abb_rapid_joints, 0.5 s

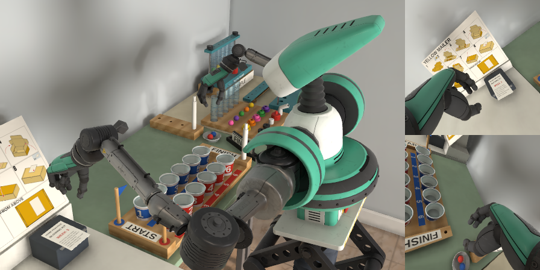R joints 53 66 -29 90 94 -77 -32, 533 -357 224, -1 2 -100, 71 71 1, 33, tips 15 23 124, 24 71 125, 6 71 125, -10 40 66, -21 39 60. L joints 91 92 -67 108 83 -68 19, 491 435 311, 5 0 -100, -100 -1 -5, 28, tips 15 -25 124, 24 -68 125, 6 -69 125, -10 -40 66, -21 -39 59. Torso joints 239. Base. Camera -240 1103 998, 42 -76 -49, -87 -50 2
T_ROB_R: MoveAbsJ [52.8,66.4,-28.7,90.2,93.6,-77.1,-31.7], vmax, fine, tool0;
T_ROB_R: g_MoveTo 33.4;
T_ROB_R: Set_thumb [15.1,22.8,124.3];
T_ROB_R: Set_index [23.6,71.1,125.4];
T_ROB_R: Set_middle [6.2,71.2,125.3];
T_ROB_R: Set_ring [-9.9,40.1,65.9];
T_ROB_R: Set_little [-21.3,39.1,59.6];
T_ROB_L: MoveAbsJ [91.4,91.6,-66.7,108.3,83.0,-68.1,18.9], vmax, fine, tool0;
T_ROB_L: g_MoveTo 28.2;
T_ROB_L: Set_thumb [14.9,-25.2,124.4];
T_ROB_L: Set_index [23.7,-68.2,125.2];
T_ROB_L: Set_middle [6.0,-68.5,125.4];
T_ROB_L: Set_ring [-9.8,-40.2,65.9];
T_ROB_L: Set_little [-21.4,-39.2,59.2];
Set_torso [238.7];
Set_base [0.0,0.0,0.0];

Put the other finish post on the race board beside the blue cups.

T_ROB_R: MoveAbsJ [59.9,60.2,-32.4,80.7,78.1,-73.2,-15.7], vmax, fine, tool0;
T_ROB_R: g_MoveTo 33.1;
T_ROB_R: Set_thumb [14.9,22.7,124.3];
T_ROB_R: Set_index [23.5,70.9,125.3];
T_ROB_R: Set_middle [6.1,71.3,125.3];
T_ROB_R: Set_little [-21.1,39.1,59.8];
T_ROB_L: MoveAbsJ [91.3,91.6,-66.7,108.2,83.0,-68.1,18.9], vmax, fine, tool0;
T_ROB_L: g_MoveTo 28.1;
T_ROB_L: Set_thumb [15.0,-25.1,124.4];
T_ROB_L: Set_middle [5.9,-68.6,125.4];
T_ROB_L: Set_ring [-9.8,-40.5,65.2];
T_ROB_L: Set_little [-21.6,-39.7,58.4];
